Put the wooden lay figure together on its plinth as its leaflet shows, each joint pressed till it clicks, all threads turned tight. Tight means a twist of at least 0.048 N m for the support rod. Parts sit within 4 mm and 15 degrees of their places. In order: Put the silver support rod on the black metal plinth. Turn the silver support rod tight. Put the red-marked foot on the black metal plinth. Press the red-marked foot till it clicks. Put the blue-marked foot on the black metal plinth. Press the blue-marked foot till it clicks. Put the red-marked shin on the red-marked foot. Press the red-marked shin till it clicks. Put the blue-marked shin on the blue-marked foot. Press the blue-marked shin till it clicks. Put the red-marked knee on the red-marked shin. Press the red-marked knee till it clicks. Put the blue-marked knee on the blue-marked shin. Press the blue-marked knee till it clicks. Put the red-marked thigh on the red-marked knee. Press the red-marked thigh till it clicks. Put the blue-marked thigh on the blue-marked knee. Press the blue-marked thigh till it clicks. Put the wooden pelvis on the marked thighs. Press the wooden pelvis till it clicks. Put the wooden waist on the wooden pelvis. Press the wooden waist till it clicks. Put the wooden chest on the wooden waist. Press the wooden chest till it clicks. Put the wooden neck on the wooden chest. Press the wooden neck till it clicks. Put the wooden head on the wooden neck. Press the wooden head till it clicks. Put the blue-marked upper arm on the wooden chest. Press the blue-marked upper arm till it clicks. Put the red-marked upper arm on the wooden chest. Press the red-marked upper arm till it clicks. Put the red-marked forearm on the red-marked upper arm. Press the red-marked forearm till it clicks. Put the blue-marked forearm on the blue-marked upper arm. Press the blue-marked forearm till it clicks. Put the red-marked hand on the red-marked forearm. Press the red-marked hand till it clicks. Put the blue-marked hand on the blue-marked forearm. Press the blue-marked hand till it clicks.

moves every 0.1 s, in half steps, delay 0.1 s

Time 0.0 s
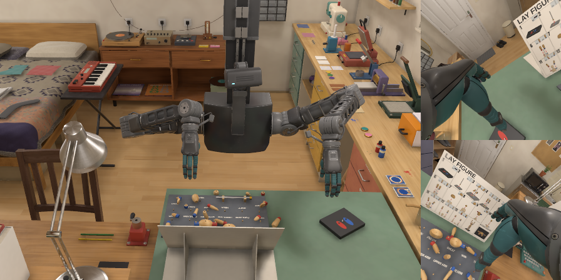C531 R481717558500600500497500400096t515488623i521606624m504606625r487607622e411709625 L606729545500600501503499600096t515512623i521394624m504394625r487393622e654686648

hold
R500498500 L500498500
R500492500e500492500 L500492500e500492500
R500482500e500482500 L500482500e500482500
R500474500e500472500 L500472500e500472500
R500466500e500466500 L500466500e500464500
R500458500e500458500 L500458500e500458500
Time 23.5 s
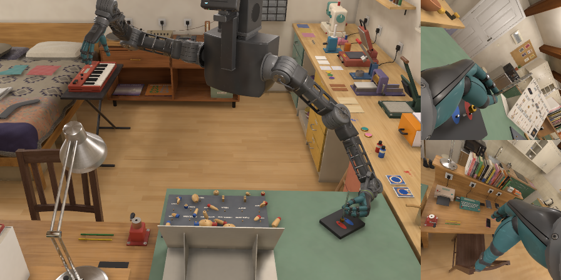C531 R377643658500600500448500414096t515488623i521606624m504606625r487607622e396649750 L638770559404500473473498596002t516463624i524446626m507445626r490457556e641711647

hold
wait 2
L502500501
L503502504
L504504509
L503504511497500501500
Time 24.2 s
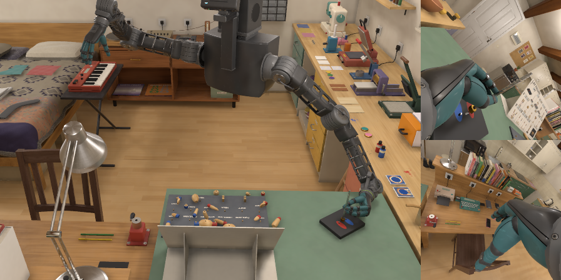C531 R377643658500600500448500414096t515488623i521606624m504606625r487607622e396649750 L638770560404500473473498596002t516463624i524446626m507445626r490457556e640711647

L504502509
hold
L502504501
L500508500
L498510499
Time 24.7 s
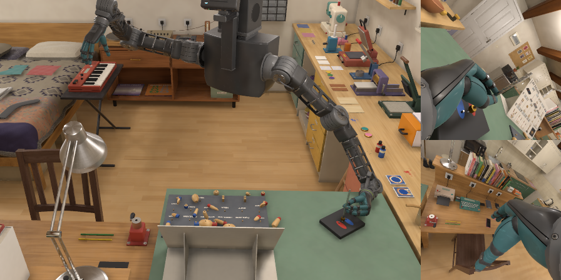C531 R377643658500600500448500414096t515488623i521606624m504606625r487607622e396649750 L639771561404499473473499596002t516463624i524446626m507445626r490457556e639713646

L500510500
L500508500
hold
L500500500t501485494m499507496
hold
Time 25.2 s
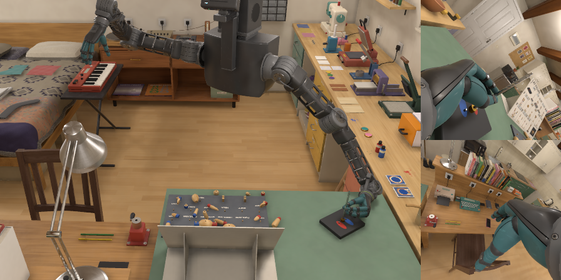C531 R377643658500600500448500414096t515488623i521606624m504606625r487607622e396649750 L639773561404499473473499596002t516463624i524446626m507445625r490457556e638714645

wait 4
Lt500490497i498505498m500504498
Lt500498500i500501500m500501500
Lt500502500i500498500m500499500
Lt500503500i500496500m500496500
Lt500506500i501491500m500492500r500501501
Lt500511500i500489500m500489500r500502505
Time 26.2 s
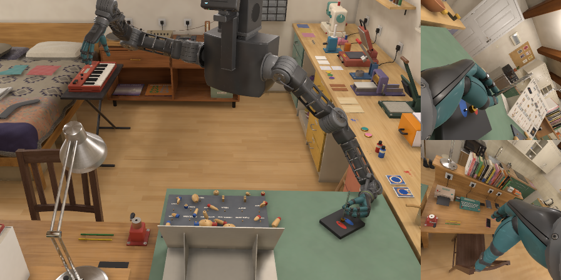C531 R377643658500600500448500414096t515488623i521606624m504606625r487607622e396649750 L639773561404499473473499596010t516467624i524442626m507442625r490457556e638713645

Lt500507500m500492500r500503507
Lt499503500i499496500r500502507
Lr500501505
Lr500500503
Lr500500502
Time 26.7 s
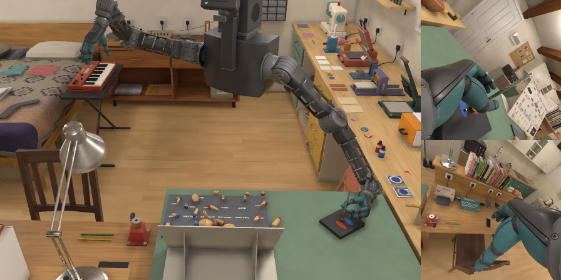C531 R377643658500600500448500414096t515488623i521606624m504606625r487607622e396649750 L639773561404499473473499596024t515473625i524433626m507434625r490460566e638713645

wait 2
L508492502
L518482505
L531466510
L535456510
L531458510
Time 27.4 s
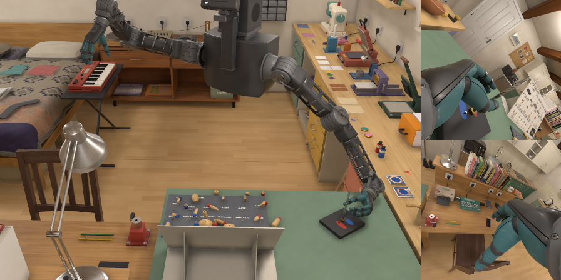C531 R377643658500600500448500414096t515488623i521606624m504606625r487607622e396649750 L643768562404499473473499596024t515473625i524433626m507434625r490460566e642709648

L522468505
hold
L504494500
hold
hold
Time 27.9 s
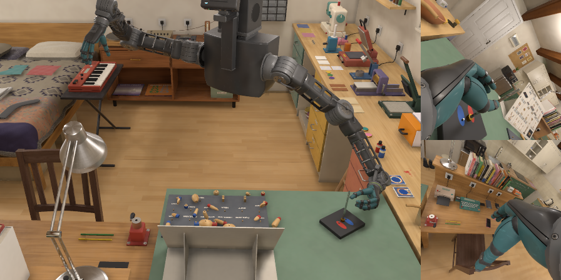C531 R377643658500600500448500414096t515488623i521606624m504606625r487607622e396649750 L647763563404499473473499596024t515473625i524433626m507434625r490460566e645706650

hold
L496502498499498497500
L493502492497496494500
L490504485493494492500
L486504479491492488500
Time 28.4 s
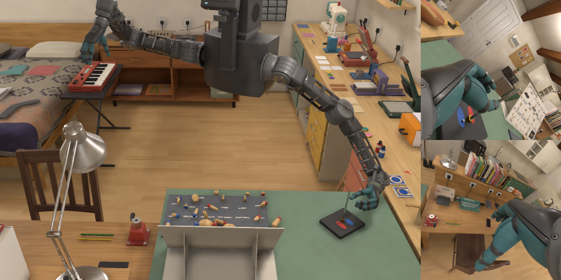C531 R377643658500600500448500414096t515488623i521606624m504606625r487607622e396649750 L646763562404502471471502596024t515473625i524433626m507434625r490460566e645706651

L482504474489490483500
L476504469486490479500
L473504462486488476500e501500507
L468504458484486471500e501500510
L455504448484484466500e500502513
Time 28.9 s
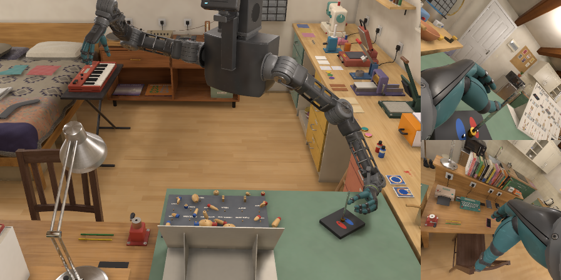C531 R377643658500600501449501414096t515488623i521606624m504606625r487607622e396649750 L643764555409515461464519591032t522480625i524433626m507434625r490460566e646706653

R498496499 L445504443483482464500t492491499e496506516
L450498446485480460500e498506520
L459494453487482457500t499499500e499504522
L458490457489484453500t501501500e499504522
L456486460491484450500e498504524
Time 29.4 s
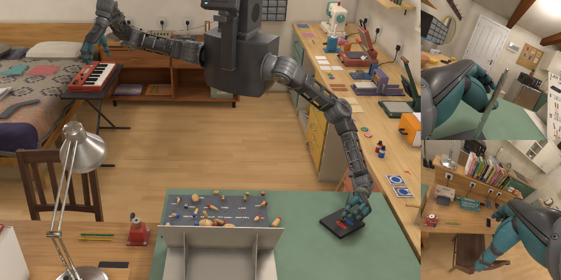C531 R377643658500600500448500414096t515488623i521606624m504606625r487607622e396650750 L630765541426539446463543582023t514472625i524433626m507434625r490460566e645707657

L455482465493486446500e499502522
L453478470495490445500e498502520
L455476478499494443500e498502520
L471474473505492444500e500500513
L506484472512488448500e503498504
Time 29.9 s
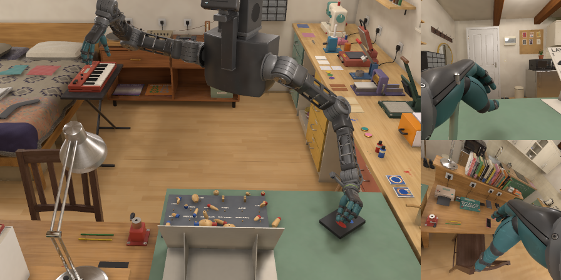C531 R377643658500600500448500414096t515488623i521606624m504606625r487607622e396649750 L622761533455566440482559579024t515473625i524433626m507434625r490460566e646707661

L529492472521488452500e503496495
L527498480525492454500e502498492
L517498486527498458500e501498489
L508496498533508461500e504492488
L518480512534508466500e500500504
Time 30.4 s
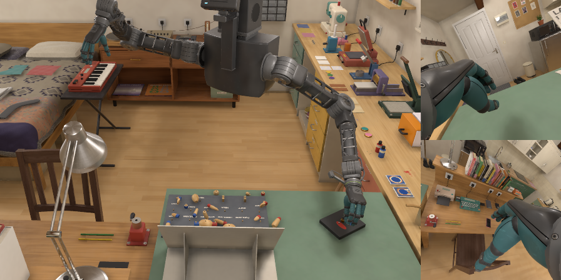C531 R377643658500600500448500414096t515488623i521606624m504606625r487607622e396649750 L629761531484588455501546589024t515473625i524433626m507434625r490460566e649702658

L534464525533506477500e499504515
L539456542532508483500e502498522
L527452547530516487500e505492521
L518452551527520487500e507488517
L511450551524524490500e508488515
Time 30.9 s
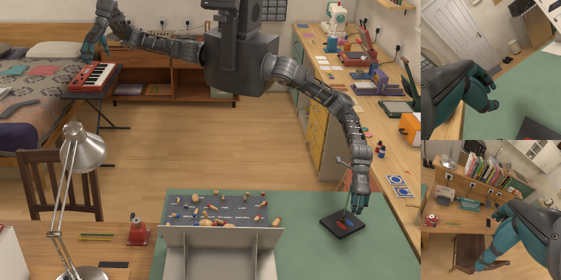C531 R377643658500600500448500414096t515488623i521606624m504606625r487607622e396649750 L636750541495598479517521596024t515473625i524433626m507434625r490460566e649701663

L505450553521526491500e508488515
L502452551520528493500e507490513
L500456550516528495500e505490512
L499460545514526496500e506488510
L498464542511524497500e504490509
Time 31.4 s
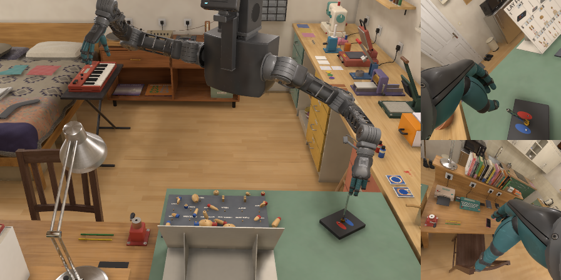C531 R377643658500600500448500414096t515488623i521606624m504606625r487607622e396649750 L637738554498600495540506592024t515473625i524433626m507434625r490460566e651699667

L497468535508520498500e503492506
L498474529506516497500e503494506
L498482520505514498500e504496502
L500488513
L501494507503504499500
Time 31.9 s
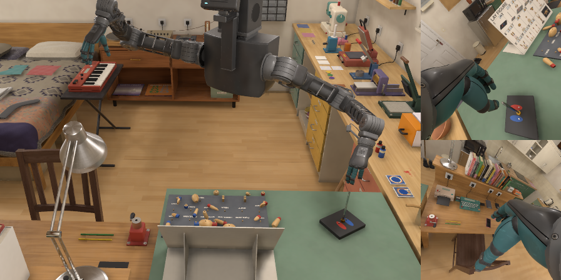C531 R377643658500600500448500414096t515488623i521606624m504606625r487607622e396650750 L636732561500600500552501585024t515473625i524433626m507434625r490460566e651698668

hold
hold
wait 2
Lt500505501i500493501m499505497
Lt499517502i497480502m498517484
Lt500530500i495469500m499523466
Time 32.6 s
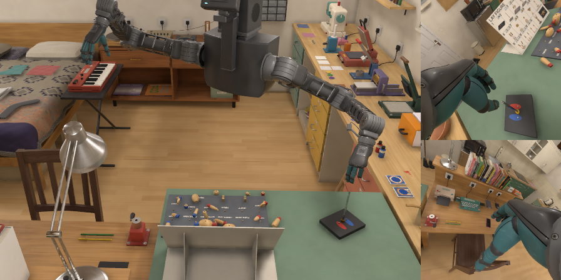C531 R377643658500600500448500414096t515488623i521606624m504606625r487607622e396650750 L636732561500600500553500585027t515475625i524430626m506436624r490460566e651697668

Lt500533498i492469497m500516461
Lt501524497i494480496m501505469
Lt500513497m501502484
Lm501502493
Lm500501495
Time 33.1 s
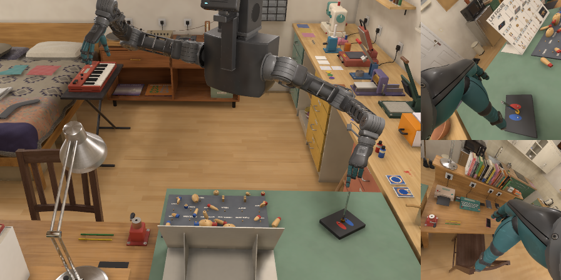C531 R377643658500600500448500414096t515488623i521606624m504606625r487607622e396650750 L636732561500600500553500585070t515511623i516395624m506457578r490460566e651697668

L500502500500498500500t500489501i499506501
L501506498499494502500t500483501i499511501m500499498e492512502
L501514498499486502500t500484501i500513501e485524506
L499524497499476502500t500487500i500513500e477536508
L500532496500468500500t500486500i500513500e479534514
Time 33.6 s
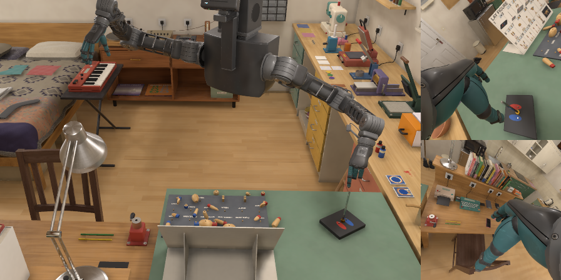C531 R377643658500600500448500414096t515488623i521606624m504606625r487607622e396650750 L637734561499600500547500588049t515496624i515407625m506457574r490460566e649702669

L500536496497464501500t500485500i500512500e482526517
L503538495497464501500t500487500i500512500
L501538498499470502500t500490500i500512500
L500534496500478500500t500492500i500512500
L501530498500488500500t500501500i500502500
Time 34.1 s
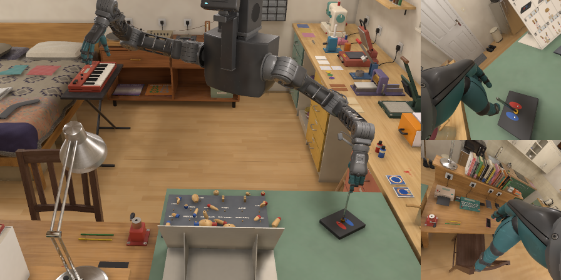C531 R377643658500600500448500414096t515488623i521606624m504606625r487607622e396650750 L637743560498600499520501598021t515478624i515426625m506457574r490460566e645707673

L498528499500494500500t501495499i501507499m500500498r500500499
L500526500t500501500i500501500m500499500r500500501
L498524499t501494499i501508499m500500499r500500499
L500520500t500498501i500502501m500500501r500500501
L500514500t500496499i500504499r500500499
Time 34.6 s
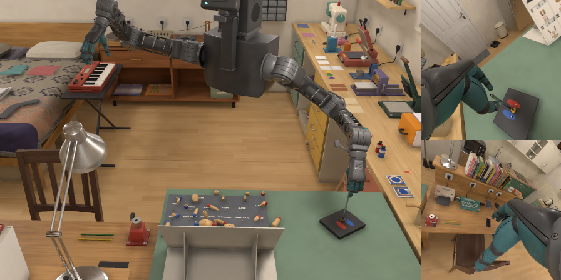C531 R377643658500600500448500414096t515488623i521606624m504606625r487607622e396650750 L636750560498600499516501599013t515474624i516434625m506456573r490460566e644709673

Lt499502500i499498500r500500501
Lt499501500i499499500
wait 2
Li500501500
L502500501t500495500i500505500
hold
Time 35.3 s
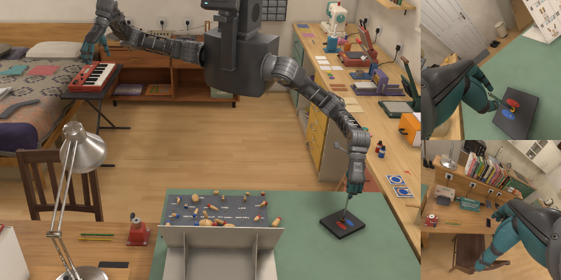C531 R377643658500600500448500414096t515488623i521606624m504606625r487607622e396650750 L637751560499600499516501599012t515473624i515435625m506457574r490460566e643709673

L503500504i500505500
Lt500496500i500505500
L500500500t500497500i501505500
Lt500497500i501505500
Lt500496500i501506500
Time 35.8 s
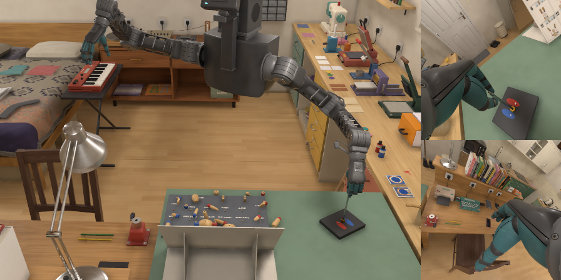C531 R377643658500600500448500414096t515488623i521606624m504606625r487607622e396650750 L637751560499600499516501599002t515466624i516442626m506457574r490460566e643709673

L500500500500506500500t500496500i500506500
L499500502498540499500t500496500i500500499
L501502503498576499500t500498500
L502500501498602499500t500497499i501508498m500500499r500500499
L501498498498612499500t501495498i502512497m500500497r500500497
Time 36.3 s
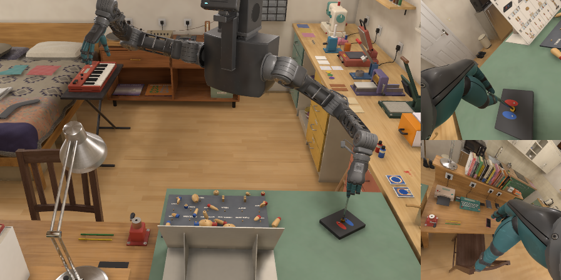C531 R377643658500600500448500414096t515488623i521606624m504606625r487607622e396650750 L637751560499600499557502582000t515462624i516442626m506457574r490460566e648704668

L499498497498618499500
L500498500499618497500t500494498m500500497r500500497
L500498500499618497500m500500497r500500497
L500498500499618497500i501508498m500500497
L501498498498618499500t500494498m500500497r500500497
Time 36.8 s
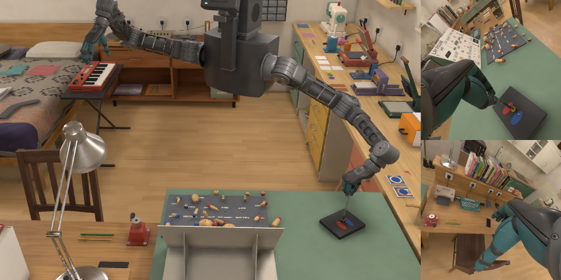C531 R377643658500600500448500414096t515488623i521606624m504606625r487607622e396650750 L637751560499600499600501495000t516463624i516446626m506456569r490460562e650694642

L501498498498618499500e490434401
L499498497499616497500t499494498m500500497r500499498
L499498497497614496500e486420420
L499498497497614496500
L501498498497614496500m500499499r500499499
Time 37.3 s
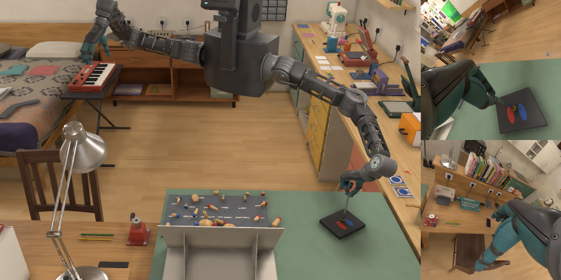C531 R377643658500600501448500414096t515488623i521606624m504606625r487607622e396649750 L637751560498600499549500413000t517464624i516446626m506456566r490459559e647677621

L499498497499588497500
L499498497499546497500
L498498499498514499500
hold
hold
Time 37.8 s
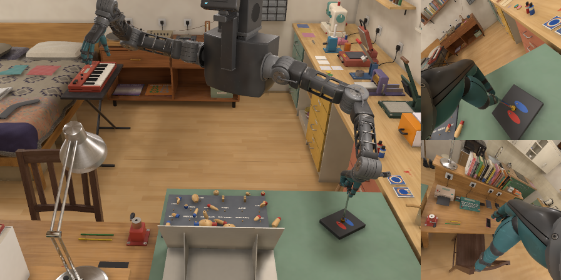C531 R377643658500600500448500414096t515488623i521606624m504606625r487607622e396649750 L637751560499600499511499401000t516463624i516445626m506456565r490458558e646674618

hold
L499500497500488500500t498495499i501506498
L499500497500472500500t499499500i500502500
L498500499502440501500t500501500i500499500
L498500499501410503500t500504500i499497500
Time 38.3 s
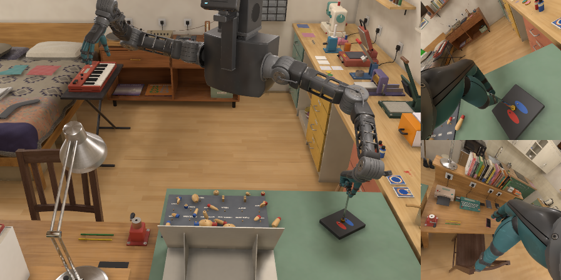C531 R377643658500600500448500414096t515488623i521606624m504606625r487607622e396649750 L637751560499600499531499405000t516464624i516444627m506456565r490458558e646675619

L500500500501390503500t500506500i499494500
L502502501501386503500t499508500i499490499m500500502r500501504e525546568
L501502503501386503500t499503500i499493499r500501505
L502500501501388503500i500497499m500502505r500501505
L502500501501388503500i500501500m500502505r500501504e512556600
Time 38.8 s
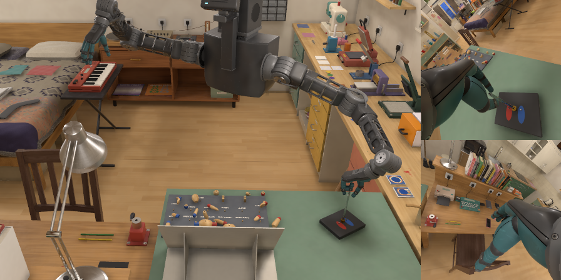C531 R377643658500600500448500414096t515488623i521606624m504606625r487607622e396650750 L637751560499600498596501472009t515470624i515436626m507456567r490459563e651688636

L500500500504388502500m500500503
L500500500504386502500i500501500m500500502
L500502500501386503500m500500502r500500501e497538607
L500500500499388502500m500500502e483546602
L499500502499388502500m500500502e465562590
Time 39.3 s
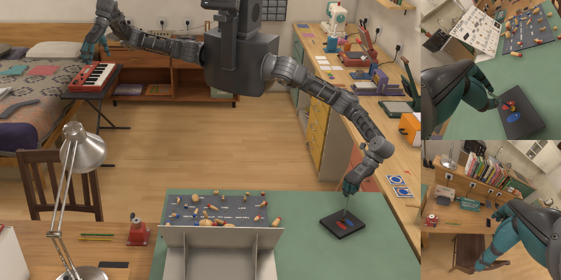C531 R377643658500600500448500414096t515488623i521606624m504606625r487607622e396650750 L637751560499600499576501565008t515470624i515437626m507457572r490460566e651698662

L496500500501390503500m500499502e437588570
L498500499501394503500e434582551
L497500496499428502500
hold
L498500499
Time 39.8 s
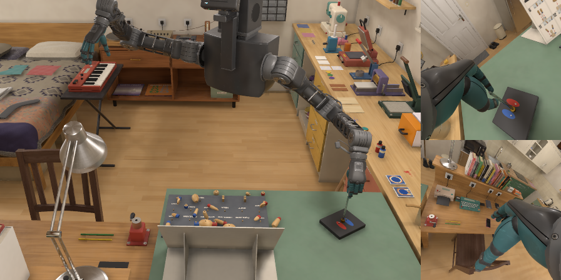C531 R377643658500600500448500414096t515488623i521606624m504606625r487607622e396649750 L637751560498600498516502599008t515470624i515437626m507456574r490460566e640713673

hold
hold
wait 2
L499502502
hold
hold
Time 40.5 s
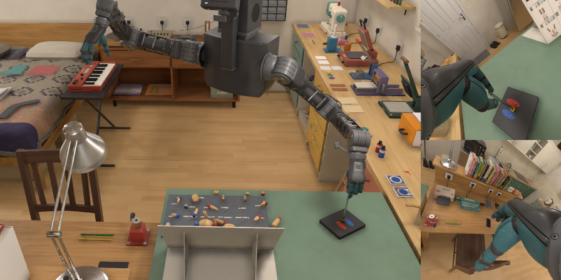C531 R377643658500600500448500414096t515488623i521606624m504606625r487607622e396649750 L637751560498600498517502599008t515470624i515437626m507456574r490460566e640713673

hold
Lt500495500i501505500
Li501506500
Lt500495500
Lt500496500i500506500
Lt500496500i500501500
Lt500496500
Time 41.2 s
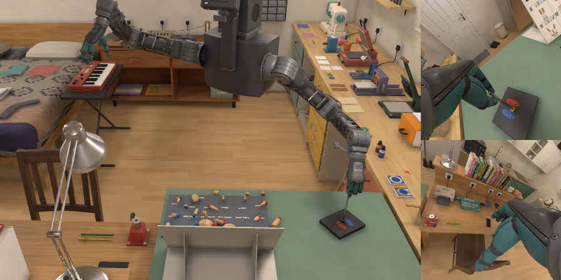C531 R377643658500600500448500414096t515488623i521606624m504606625r487607622e396649750 L637751560498600498517502599000t515464624i516442626m507456574r490460566e640713673

L500502500501504498500t500495500
L500502500501538498500t500498499i501506498
L500500500501580498500t500495498i501511497m500500498r500500498
L501498498498608499500m500500497r500500497
L498498499497616501500m500500497
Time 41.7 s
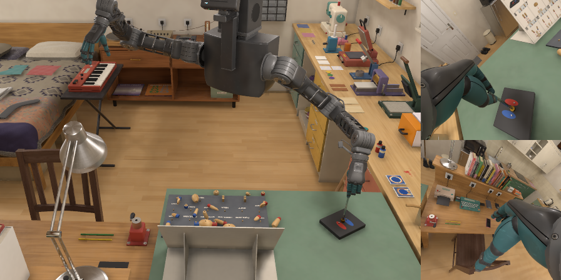C531 R377643658500600500448500414096t515488623i521606624m504606625r487607622e396649750 L637751560499600499550501587000t516461624i516443626m507456573r490460565e645707667

L500498500497618501500t500495498m500500497r500500497
L500498500498618499500t500494498i501507498m500500497r500500497
L498498499499618497500m500500497
L499496497499618497500m500500497r500499497
L499496497499618497500
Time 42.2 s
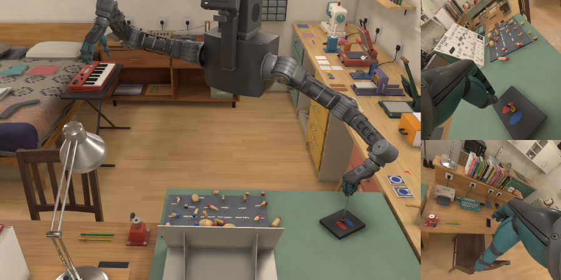C531 R377643658500600500448500414096t515488623i521606624m504606625r487607622e396649750 L637751560499600498600501503000t516462624i516445626m507456568r490460560e649696642

L499496497498618499500t498494498m500500497
L499496497499618497500e493418408
L497496496499618497500
L499496497499618497500
L497498496498614499500
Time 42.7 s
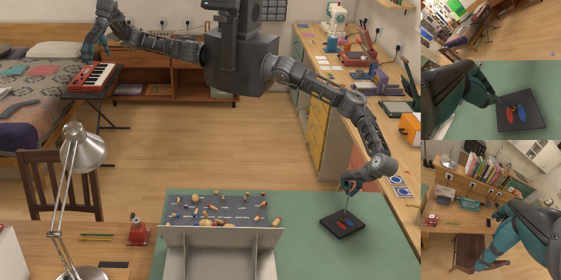C531 R377643658500600501448500414096t515488623i521606624m504606625r487607622e396650750 L637751560499600499554500416000t518462624i516446625m507456565r490459559e647680621

L497498496499580497500
L496498498499538497500t495494498r500499499
hold
L496498498
hold
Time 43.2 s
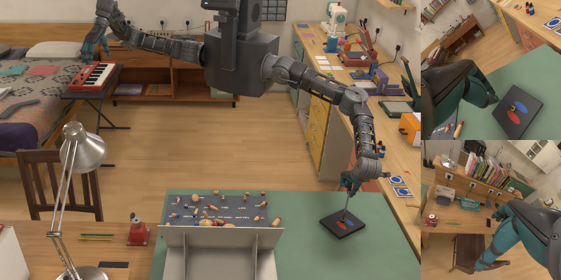C531 R377643658500600500448500414096t515488623i521606624m504606625r487607622e396650750 L637751560499600499511499401000t518462624i516446626m507456565r490458558e646677618

hold
L500500500500500500500
hold
hold
hold
